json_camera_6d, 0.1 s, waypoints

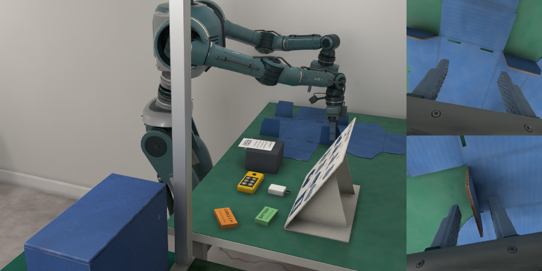R 492 1 1839, 4 97 26, 39 -25 89, 40. L 483 -184 2030, -11 90 43, 92 26 -30, 70. Base. Camera 753, 0 -92 -39
{"right": {"position": [0.492, 0.001, 1.839], "rotation": [-0.921, -0.062, 0.385, 0.387, -0.254, 0.886], "gripper": 0.040}, "left": {"position": [0.483, -0.184, 2.030], "rotation": [0.379, -0.361, 0.852, 0.919, 0.255, -0.300], "gripper": 0.070}, "base": [0.000, 0.000, 0.000]}

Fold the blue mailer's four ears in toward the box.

{"right": {"position": [0.491, 0.000, 1.838], "rotation": [-0.921, -0.062, 0.385, 0.388, -0.254, 0.886], "gripper": 0.000}, "left": {"position": [0.482, -0.184, 2.031], "rotation": [0.366, -0.362, 0.857, 0.924, 0.249, -0.289], "gripper": 0.070}, "base": [0.000, 0.000, 0.000]}
